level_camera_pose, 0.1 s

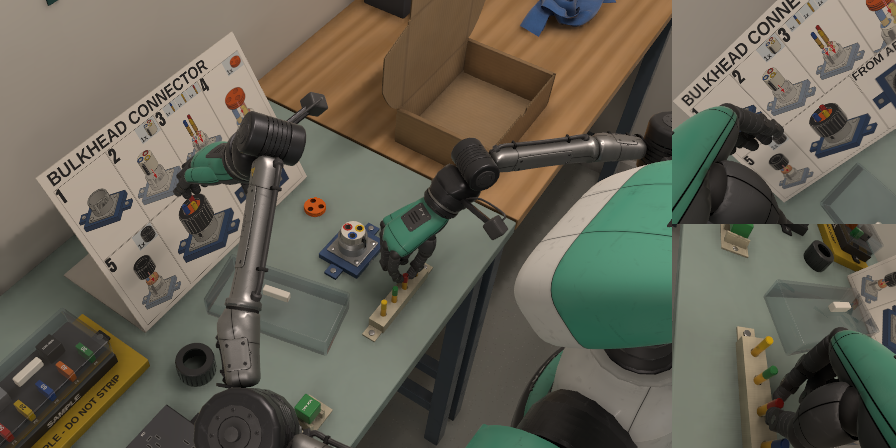R 115 1025 759, 0 100 -1, -92 0 -39, 0, tips 15 38 124, 16 58 125, 7 44 73, -10 40 65, -21 39 59. L -145 834 743, 0 100 0, 78 0 -62, 96, tips 15 12 123, 21 -106 124, 4 -106 125, -13 -107 122, -28 -104 102. Camera 1079, 0 77 64, 100 0 0
R529756440500600499408500461000t500500500i500500500m500500500r500500500l500500500 L464709436500600500578500438096t500500500i500500500m500500500r500500500l500500500

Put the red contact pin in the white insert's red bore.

R529754440t501512495i502489495m500500497r500500497l501500498
